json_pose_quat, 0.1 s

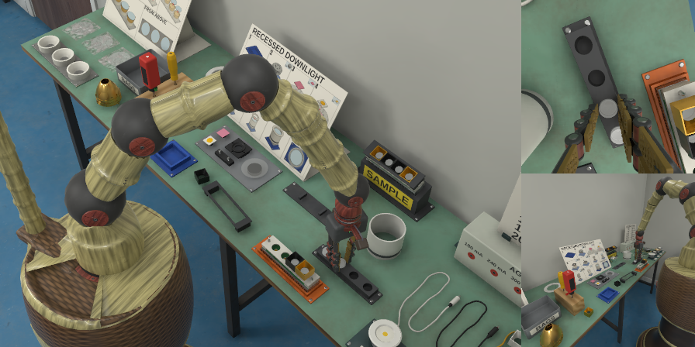R 433 -401 844, 0 1 -100, -86 50 0, 29. Base. Camera -492 -838 2287, 54 40 -74, 59 -81 -1
{"arm": {"position": [0.433, -0.401, 0.844], "rotation": [0.000, -0.499, 0.867, 0.003], "gripper": 0.029}, "base": [0.000, 0.000, 0.000]}

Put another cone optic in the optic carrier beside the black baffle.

{"arm": {"gripper": 0.022}}
